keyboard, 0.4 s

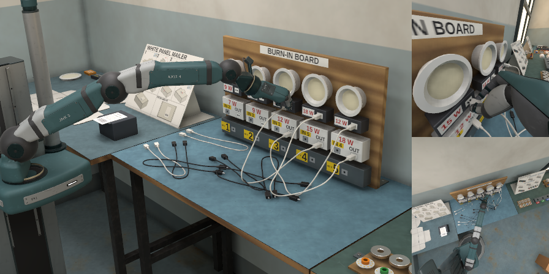R 229 592 1688, 39 74 55, 82 -1 -57, 2, tips 17 34 125, 16 58 126, 7 45 63. Base. Camera 802, -2 38 93, 100 5 0

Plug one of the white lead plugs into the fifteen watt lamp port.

> a3 w7 q1 x2 thumb -1 0 0
